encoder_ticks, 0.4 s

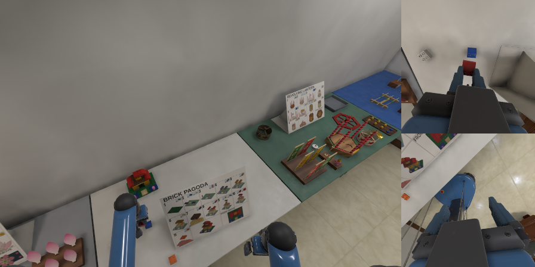R joints 2 -33 136 0 -103 0, 232 -221 218, 0 0 -100, -3 -100 0, 94. L joints 12 -11 104 0 -93 5, 360 274 122, 1 0 -100, 29 -96 0, 24. Torso joints 806. Base. Camera 109 0 991, 68 0 -73, 0 -100 0
2072,1672,3597,2048,876,2043,94,2183,1922,3231,2051,994,2107,24,806,0,0,2048

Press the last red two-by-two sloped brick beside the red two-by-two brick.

2072,1673,3596,2048,876,2043,94,2239,2094,3100,2051,953,2504,0,806,0,0,2048
